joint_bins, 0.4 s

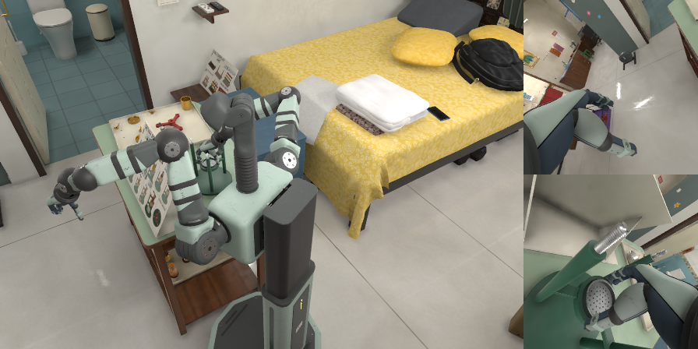R joints 135 60 37 121 40 11 -54, 482 -262 905, -1 0 -100, 96 30 -1, 75, tips 13 -4 105, 20 83 105, 5 83 105, -8 34 55. L joints 163 -16 -55 110 -47 -25 6, 452 364 1146, 0 0 -100, -97 -25 0, 72, tips 12 3 105, 20 -82 106, 5 -82 105, -8 -34 55. Torso joints 688. Base. Camera -508 675 2032, 44 -59 -67, -81 -59 -2

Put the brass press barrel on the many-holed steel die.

171 122 138 125 161 88 145 235 128 128 128 128 128 128 128 128 128 128 128 128 128 128 128 128 128 128 128 229 128 128 128 128 128 128 128 128 128 128 128 128 128 128 128 128
